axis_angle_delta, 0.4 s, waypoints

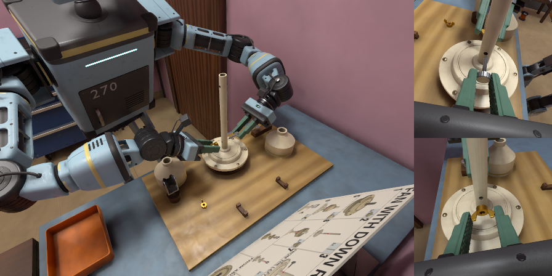R 488 95 107, 23 84 -49, 97 -17 16, 32. L 509 201 107, -16 -85 -50, -98 19 0, 19. Base. Camera 854 -230 575, -58 48 -66, 69 72 -7

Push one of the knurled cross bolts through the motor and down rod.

right position: 0.1 0.0 0.0; rotation: -0.63 -0.78 -0.02 0.2; gripper: 0.0
left position: 0.0 -0.2 0.1; rotation: -0.86 0.51 0.01 0.5; gripper: 0.0
base: 0.0 0.0 0.0
